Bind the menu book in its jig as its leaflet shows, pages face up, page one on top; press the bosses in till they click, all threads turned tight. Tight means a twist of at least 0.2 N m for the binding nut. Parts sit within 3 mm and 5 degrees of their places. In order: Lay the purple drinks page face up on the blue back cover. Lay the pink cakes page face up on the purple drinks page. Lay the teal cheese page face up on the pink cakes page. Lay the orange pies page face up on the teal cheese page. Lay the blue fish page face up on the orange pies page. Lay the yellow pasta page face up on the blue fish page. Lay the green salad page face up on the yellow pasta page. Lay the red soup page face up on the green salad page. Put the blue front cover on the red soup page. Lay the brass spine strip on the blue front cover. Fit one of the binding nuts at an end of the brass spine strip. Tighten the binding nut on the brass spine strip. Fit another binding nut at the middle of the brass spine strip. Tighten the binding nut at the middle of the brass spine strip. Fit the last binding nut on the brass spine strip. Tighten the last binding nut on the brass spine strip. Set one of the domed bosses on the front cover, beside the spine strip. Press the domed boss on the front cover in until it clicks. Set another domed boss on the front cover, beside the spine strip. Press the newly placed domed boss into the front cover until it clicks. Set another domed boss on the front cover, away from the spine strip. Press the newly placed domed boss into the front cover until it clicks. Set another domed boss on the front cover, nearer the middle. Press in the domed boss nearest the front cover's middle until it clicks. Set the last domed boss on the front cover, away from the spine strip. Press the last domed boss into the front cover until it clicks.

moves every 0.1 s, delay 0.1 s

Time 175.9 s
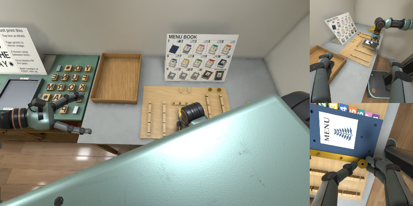C563 R535684304500600500521500402018t500483646i512518647m488518647e564619230 L434614301581550532537500407126t500575645i512426647m488426647e394611207

Rt500511495i500490496m500492497
R501500499500503500500t500516493i500485495m500488496
R501499499500511500500m500488496
R501499499501522500500
R502499500501536500500i500488496
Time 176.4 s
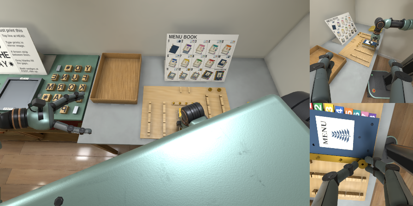C563 R535684304501600500503500400014t500485645i512516646m488516646e564619230 L434614301581550532537500407126t500575645i512426647m488426647e394611207

R502499499500549501500
R502499499500556501500t500515493m500489496
R502499499500557500500t500517493i500486495m500488496
R501499499500556500500t500519491i500484494m500486495
R501499498501558500500t500520490i500483493m500485494
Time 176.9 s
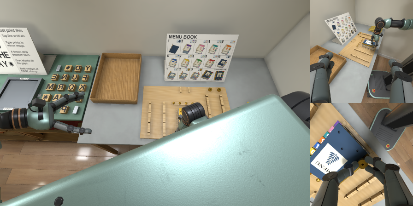C563 R536684304501600500419500442013t500485644i512516646m488516646e565619230 L434614301581550532537500407126t500575645i512426647m488426647e394611207

R501499498501557501500
R500499498501558501500
R500499498500558500500
R500499499500557500500
R500499499500557501500
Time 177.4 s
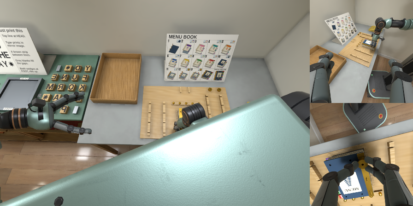C563 R536684303501600500409501541013t500485644i512515646m488515646e565619230 L434614301581550532537500407126t500575645i512426647m488426647e394611207

R499499499501559501500
R499499499501559500500
R499499499500559500500
R500499499500560500500
R500499500500559500500
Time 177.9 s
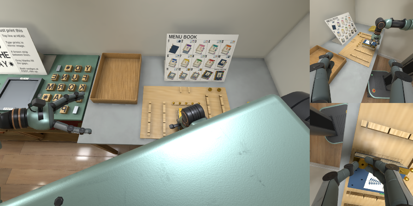C563 R536684303501600500495500600013t500485644i512515646m488515646e564618229 L434614301581550532537500407126t500575645i512426647m488426647e394611207

R500499500501559500500
R500499500501559501500
R500499500501557501500
R500499501500556500500
R501499501500557500500
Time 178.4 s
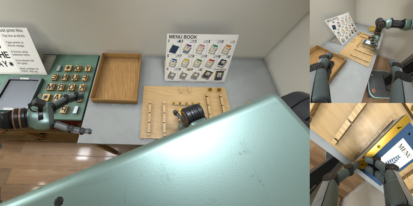C563 R535684303500600500585499553013t500485644i512515646m488515646e563619229 L434614301581550532537500407126t500575645i512426647m488426647e394611207

R501499501500558500500
R501499501501557501500
R501499501501557501500
R502499501500557500500
R502499500500556500500
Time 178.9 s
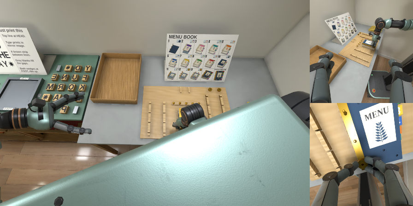C563 R535684304500600500587500451013t500485644i512515646m488515646e563619230 L434614301581550532537500407126t500575645i512426647m488426647e394611207

R502499500500553500500
R501499500500536500500
R501499499500514500500
R501499499
hold
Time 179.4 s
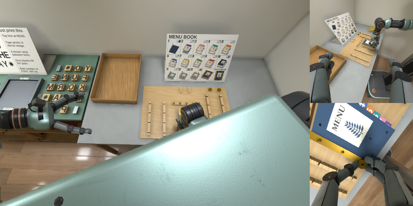C563 R535684304501600500551500414013t500485644i512515646m488515646e564619230 L434614301581550532537500407126t500575645i512426647m488426647e394611207

Rt500516493i500487495m500488495
Rt500506497i500495498m500495498
R501498499500498500500t500499500i500501500m500501500
R501498499500492500500t500498500i500502500m500502500
R500497499500484500500t500498500i500503500m500503500
R500496499500469500500t500498500
R500496499500453501500
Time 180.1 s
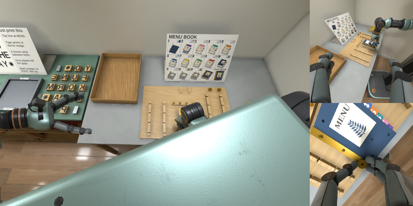C563 R535684304501600500565500424020t500482645i512518646m488519646e563619230 L434614301581550532537500407126t500575645i512426647m488426647e394611207

R500496498500444501500i500501500
R501497498500443500500t500499500
R501498498500443500500t500498500i500501500
R501499498500443500500i500501500m500501500
R501499498500442500500
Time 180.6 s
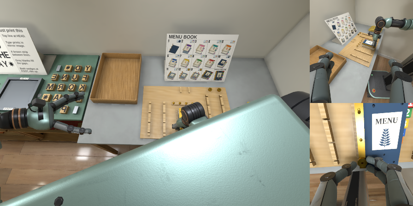C563 R535682303500600500599500517023t500480645i512520646m488519646e564619229 L434614301581550532537500407126t500575645i512426647m488426647e394611207

R501499499500443500500t500499500
R502500499500442500500
R502500499500442500500
R502500499500443500500
R502499499500442500500
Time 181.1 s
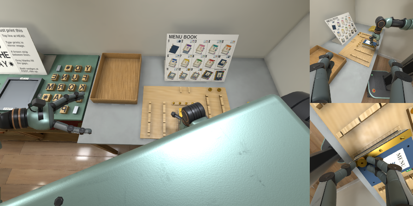C563 R535682303500600500533500594024t500479645i512520646m488520646e564619229 L434614301581550532537500407126t500575645i512426647m488426647e394611207

R502499499500443500500
R502499499500443500500
R502500500500442500500
R501500500500442500500
R501499501500442500500
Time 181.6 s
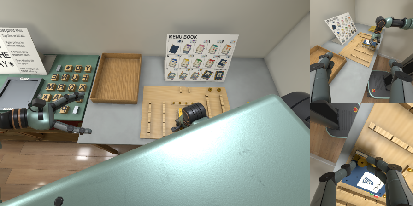C563 R536682303500600500434500575025t500479645i512520646m488520646e565618229 L434614301581550532537500407126t500575645i512426647m488426647e394611207

R501499501500442500500
R501499501500442500500
R501500500500443500500
R501500501500442500500
R501500501500443500500
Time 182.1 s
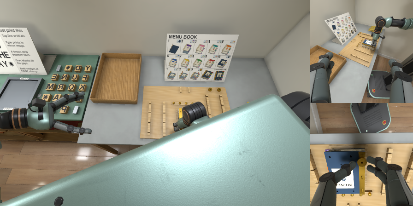C563 R536682304500600500402500479025t500479645i512520646m488520646e566619230 L434614301581550532537500407126t500575645i512426647m488426647e394611207

R500499501500442500500
R499501500500442500500
R499503500500442500500
R500504500500442500500
R500504500501442500500
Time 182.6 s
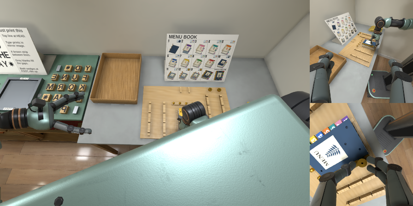C563 R536683304500600499471499404025t500479645i512520646m488520646e565619231 L434614301581550532537500407126t500575645i512426647m488426647e394611207

R500503499501457500500
R500501498500480500500
R500499499500495500500
hold
hold
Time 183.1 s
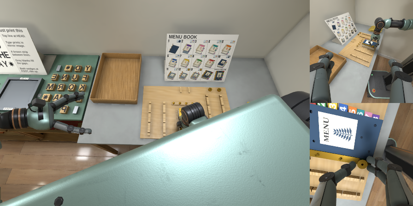C563 R535684304500600500521500402025t500479645i512520646m488520646e564619230 L434614301581550532537500407126t500575645i512426647m488426647e394611207

Rt500504500i500495500m500496500
R500500500
R500500500500501500500
Rt500504501i500501500m500496501
R501500500m500501501
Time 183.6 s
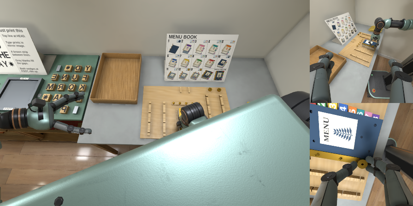C563 R535684304500600500520500402018t500483645i512518647m488517647e564619231 L434614301581550532537500407126t500575645i512426647m488426647e394611207

R501500500500501500500t500504498i500494498m500496499
R501500499500508500500t500512494i500485495m500489495
R501500499500519500500t500518491i500481493m500483493
R501500499500533501500m500485494
R502499500500547501500t500519491
